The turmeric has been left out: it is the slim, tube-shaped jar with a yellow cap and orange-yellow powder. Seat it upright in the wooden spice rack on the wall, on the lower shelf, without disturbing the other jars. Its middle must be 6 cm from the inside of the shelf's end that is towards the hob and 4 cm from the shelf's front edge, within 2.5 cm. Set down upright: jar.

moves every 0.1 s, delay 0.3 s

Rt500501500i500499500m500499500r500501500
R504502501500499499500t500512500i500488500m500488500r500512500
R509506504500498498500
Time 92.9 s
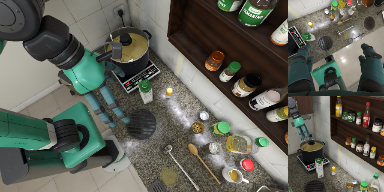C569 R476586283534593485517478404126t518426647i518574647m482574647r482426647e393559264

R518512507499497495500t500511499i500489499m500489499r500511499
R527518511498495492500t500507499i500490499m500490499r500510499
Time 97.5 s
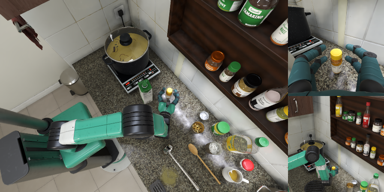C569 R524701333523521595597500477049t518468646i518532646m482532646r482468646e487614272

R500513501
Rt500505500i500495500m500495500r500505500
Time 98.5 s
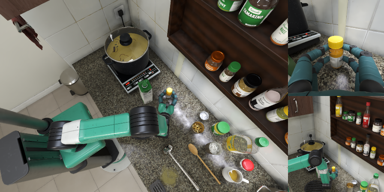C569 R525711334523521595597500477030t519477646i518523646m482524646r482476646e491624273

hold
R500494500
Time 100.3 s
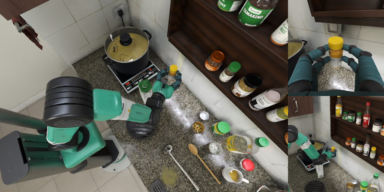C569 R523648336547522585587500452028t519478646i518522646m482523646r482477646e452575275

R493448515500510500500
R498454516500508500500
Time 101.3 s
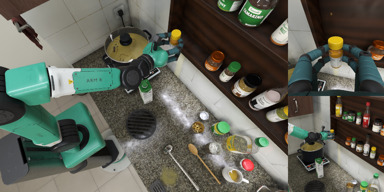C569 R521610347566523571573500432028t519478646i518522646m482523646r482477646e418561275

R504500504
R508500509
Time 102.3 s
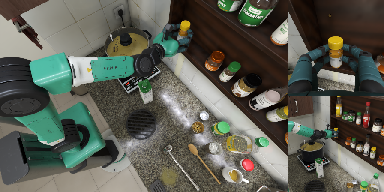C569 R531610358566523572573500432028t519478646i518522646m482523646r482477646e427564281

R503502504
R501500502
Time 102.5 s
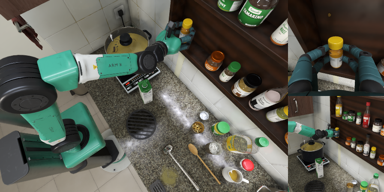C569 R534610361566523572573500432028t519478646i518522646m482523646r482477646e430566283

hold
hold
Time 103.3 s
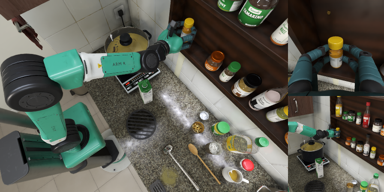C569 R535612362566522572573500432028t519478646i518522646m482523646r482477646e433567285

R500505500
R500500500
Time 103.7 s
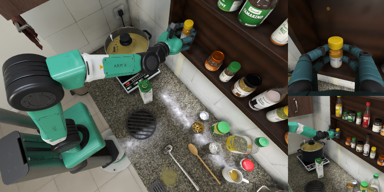C569 R535613362566522572573500432028t519478646i518522646m482523646r482477646e433567285

hold
hold
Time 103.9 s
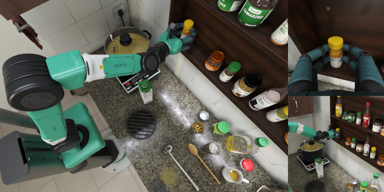C569 R535613362566522572573500432028t519478646i518522646m482523646r482477646e433567285

Ri501478492m501476490r501524491
Rt499514495i501479492m501477491r501523492
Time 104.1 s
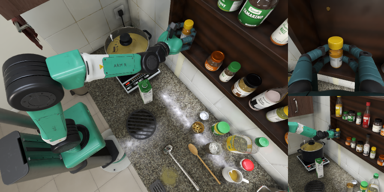C569 R535613362566522572573500432028t519478646i518522646m482523646r482477646e433567285

Rt500507498i501490497m501489497r501511497
Rt500499500i500500501m500500501r500500501
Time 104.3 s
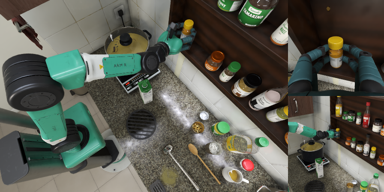C569 R535613362566522572573500432028t519478646i518522646m482523646r482477646e433567285

Rt500498500i500502500m500502500r500498500
Rt500496500i500504500m500504500r500496500
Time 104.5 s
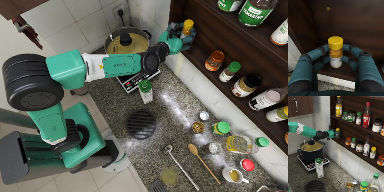C569 R535613362566522572573500432028t519478646i518522646m482523646r482477646e433567285

Rt500490500i500511499m500510499r500490499
Rt500490500i500511500r500490500
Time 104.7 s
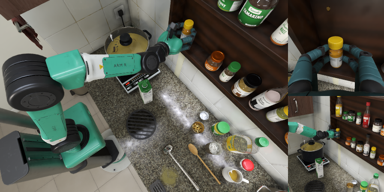C569 R535613362566522572573500432031t519476646i518523646m482524647r482476647e433567285

Rt500494500i500508500m500507500r500493500
Rr500498500
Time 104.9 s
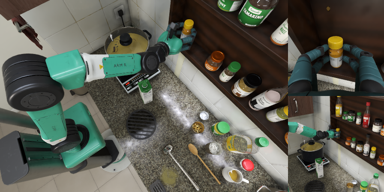C569 R535613362566522572573500432035t519474646i518525646m482526647r482474646e433567285

R497500497
R492499491
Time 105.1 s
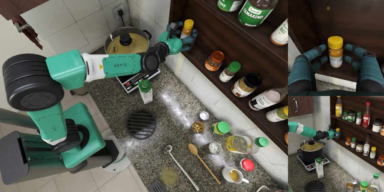C569 R535613362566522572573500432050t519466646i518533646m482533646r482467646e433567285

R484498482
R478497475t500498500i500502500m500501500r500498500
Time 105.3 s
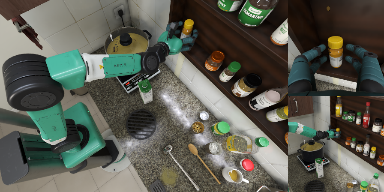C569 R535613362566522572573500432052t519466646i518534646m482534646r482466646e433567285

R473496469t500488500i500511500m500511500r500489500
R470495467
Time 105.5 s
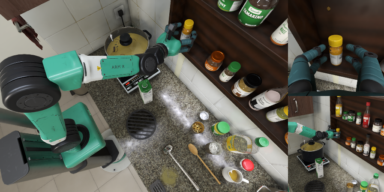C569 R534613361566522572573500432052t519466646i518534646m482534647r482466646e432566284

R471494468
R474495472i500504500r500496500
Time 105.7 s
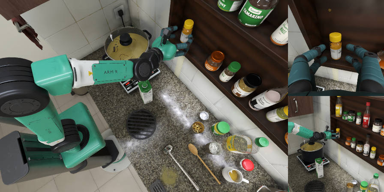C569 R529613356566522571573500432053t519466646i518534646m482534647r482466646e428564281

R480496477
R485497483
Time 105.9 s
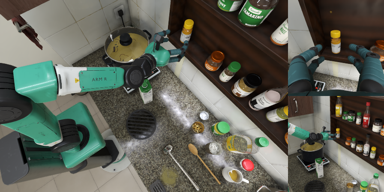C569 R521611348566522572573500432071t519456646i518543646m482543647r482457646e421562277

R491498490
hold
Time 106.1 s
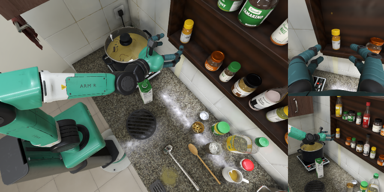C569 R517611343566522571573500432074t519454646i518545646m482545647r482455646e415560273

hold
hold
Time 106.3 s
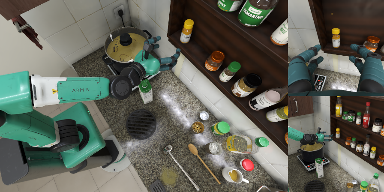C569 R514610340566522572573500432075t519454646i518545646m482545647r482455646e410560271

hold
hold
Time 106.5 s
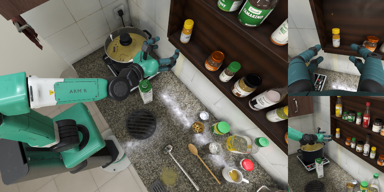C569 R513610339566522572573500432075t519454646i518545646m482545647r482455646e409560270

hold
hold
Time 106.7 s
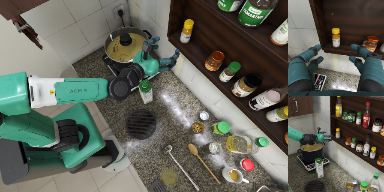C569 R513610339566522572573500432075t519454646i518545646m482545647r482455646e409560270

hold
hold
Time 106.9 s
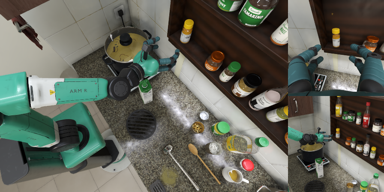C569 R513610339566522572573500432075t519454646i518545646m482545647r482455646e409560270

hold
hold
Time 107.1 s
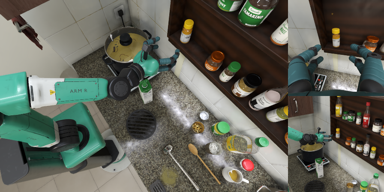C569 R513610339566522572573500432075t519454646i518545646m482545647r482455646e409560270

hold
hold
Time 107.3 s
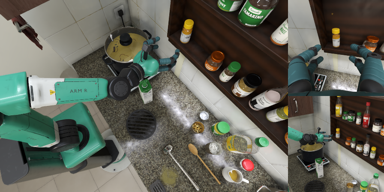C569 R513610339566522572573500432075t519454646i518545646m482545647r482455646e409560270

hold
hold
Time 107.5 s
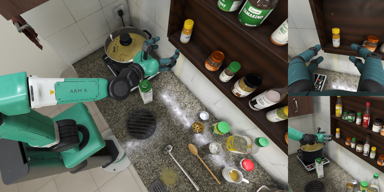C569 R513610339566522572573500432075t519454646i518545646m482545647r482455646e409560270

hold
hold
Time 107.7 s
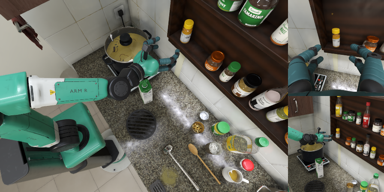C569 R513610339566522572573500432075t519454646i518545646m482545647r482455646e409560270

hold
hold
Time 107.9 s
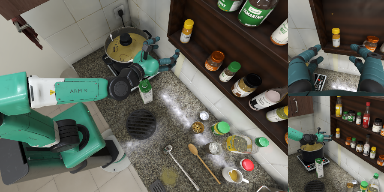C569 R513610339566522572573500432075t519454646i518545646m482545647r482455646e409560270

done
